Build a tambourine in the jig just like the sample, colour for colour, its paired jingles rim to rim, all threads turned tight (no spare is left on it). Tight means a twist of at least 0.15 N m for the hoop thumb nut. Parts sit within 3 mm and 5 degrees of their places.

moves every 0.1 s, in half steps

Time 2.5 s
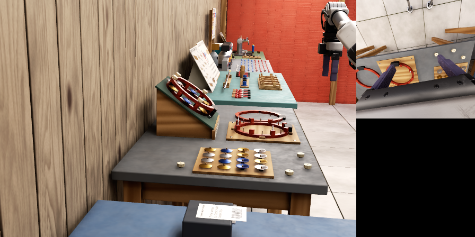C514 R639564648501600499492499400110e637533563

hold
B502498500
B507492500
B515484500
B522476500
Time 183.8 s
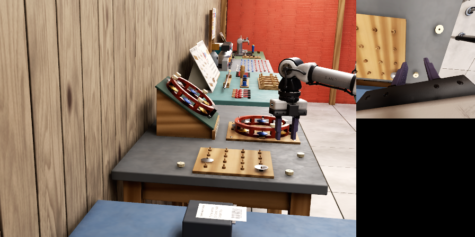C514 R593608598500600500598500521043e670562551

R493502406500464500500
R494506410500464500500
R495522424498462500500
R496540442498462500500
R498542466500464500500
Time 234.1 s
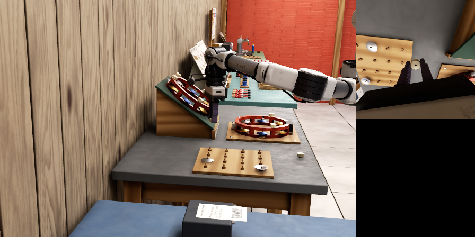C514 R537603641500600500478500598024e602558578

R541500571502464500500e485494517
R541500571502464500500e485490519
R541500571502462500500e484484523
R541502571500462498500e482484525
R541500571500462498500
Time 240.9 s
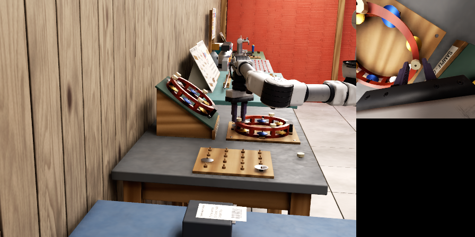C514 R566616691500600500415500448034e583569603

R500500500500474500500
R500500500500430500500
R500500500500398500500
R500498500500388500500
R500500500502388498500
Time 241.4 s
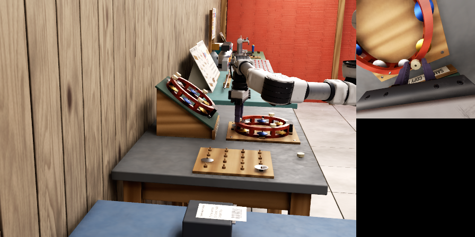C514 R566615691500600500474500403032e583566603

R500500500502388498500
R498500500500388500500
R500498500500388500500
R500500500502386498500
R500500500502386498500
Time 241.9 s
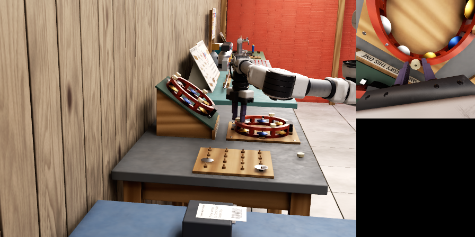C514 R566615691500600500571500430032e584561603

R500500500500388500500e502486500
R500500500500388500500
R500500500502388500500
R500500500502388500500
R500500500500388498500
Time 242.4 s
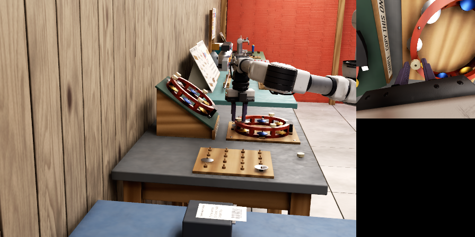C514 R566615691500600500597500526032e585557603

R500498500502388498500
R500498500502386500500
R500500500500386500500
R500500500500388498500e504480504
R500500502502388498500
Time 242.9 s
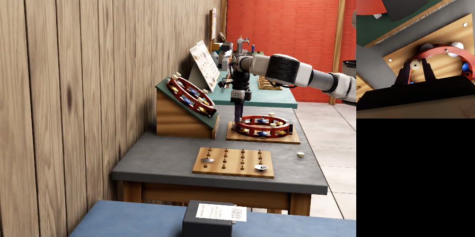C514 R566615691500600500526500597032e586550603

R500500500500388500500
R500500500500388500500
R502500500500388500500e506476504
R500500500502388500500e500504496
R500498500502388500500e498506500
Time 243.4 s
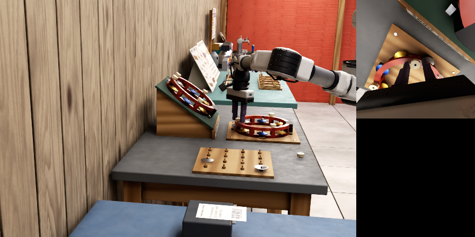C514 R566615691500600500437500578032e588545604

R500500500500386498500
R500500500500412498500
R500500500500458500500
R500500500500488500500
hold
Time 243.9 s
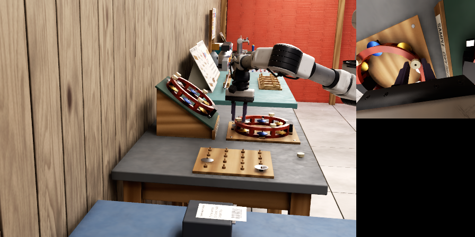C514 R566615691500600500404500527032e588542605

R500500500500502500468
hold
hold
hold
hold
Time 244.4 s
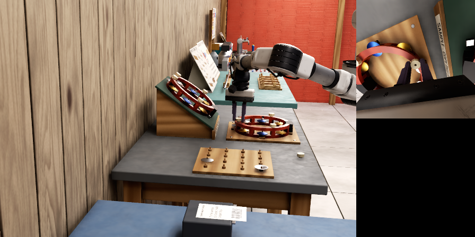C514 R566615691500600500404500528024e588542605

hold
R500500500500524500500
R500502500500568500500
R500502500500600500500
R498502500500612502500
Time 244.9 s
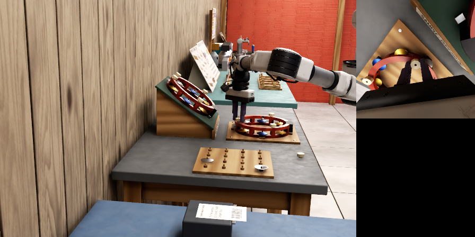C514 R566615691500600500432500573024e588546604

R498502500500614502500
R498502500500612502500e492534495
R498502500500612502500
R498502500500612502500
R500502500500612502500
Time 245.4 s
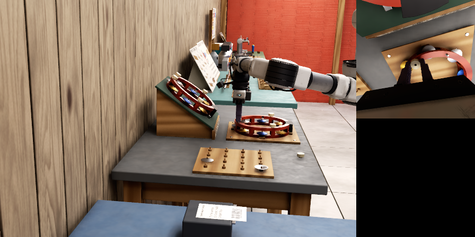C514 R566615691500600500529500596024e586553603

R500502500500612502500
R500502500500614502500
R500502500498614502500
R500502502498612502500e494526502
R500502502498612502500
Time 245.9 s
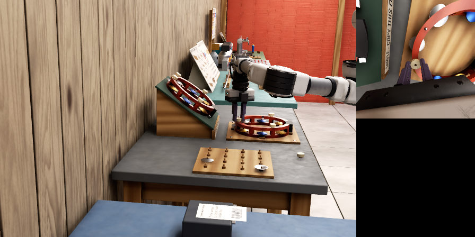C514 R566615691500600500597500523024e585559603

R500502500500614500500
R500502500500614500500
R500502500500612502500
R502502500498612502500
R502502500498612502500
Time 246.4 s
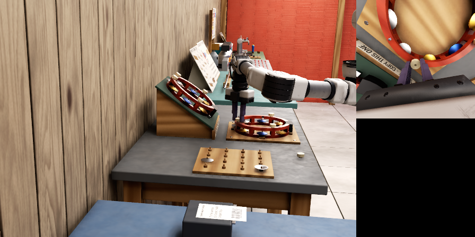C514 R565615691500600500568500427024e584564603

R502502500500614500500
R500502502500614500500
R500502500500612502500
R500502500498612502500e498518500
R500502500498614502500
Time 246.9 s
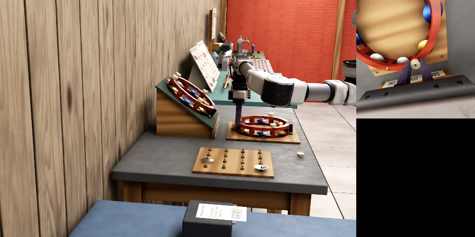C514 R566615691500600500471500404024e583567603

R500502500498614500500
R500502500498612500500
R500502500498586502500
R500502500498544502500
hold
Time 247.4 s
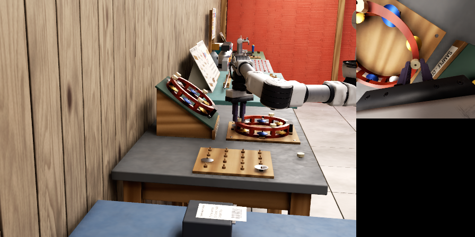C514 R566615691500600500415500447024e583570603

hold
R500502498500498500510
R500502498500498500508
hold
R500502500
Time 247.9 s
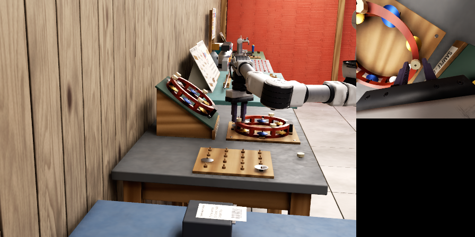C514 R566616691500600500415500447034e583570603

R500500500500492500500
R500500500500454500500
R500500500500412500500
R500500502500392500500e500492500
R500498500502388500500
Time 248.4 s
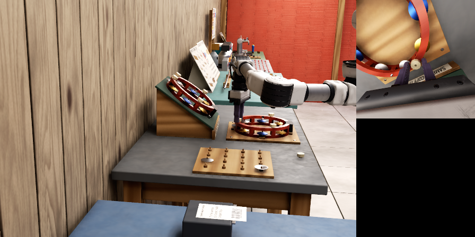C514 R566616691500600500464500407032e583568603

R500500500502388498500
R500500500502388498500
R500500500500388498500
R500500500500386498500
R500498500500386500500e502488498
